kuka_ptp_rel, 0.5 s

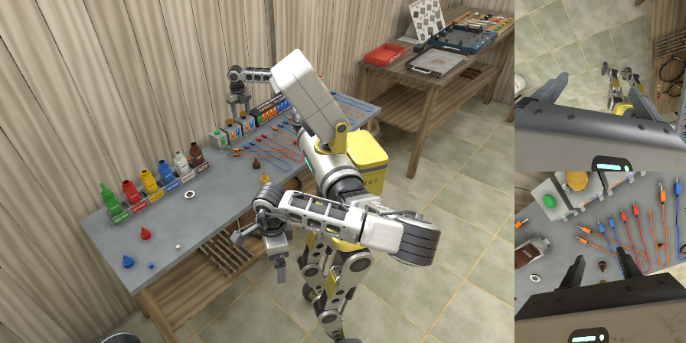R joints 71 107 -68 85 95 -95 51, 244 -634 216, -1 0 -100, -95 -30 0, 58. L joints 2 123 22 118 130 -94 35, 303 315 360, 0 0 -100, 0 -100 0, 110. Torso joints 476. Base. Camera 387 822 1095, -10 -75 -65, -97 20 -9

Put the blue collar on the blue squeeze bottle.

R: PTP_REL {A1 -0.05, A2 -0.20, A3 -0.04, A4 -0.30, A5 -0.04, A6 0.02, A7 -0.11}
L: PTP_REL {A1 -0.31, A2 0.26, A3 0.17, A4 -0.11, A5 0.10, A6 0.16, A7 0.00}
SET_base({forward -116.2, left 15.2, turn_left -14.56})
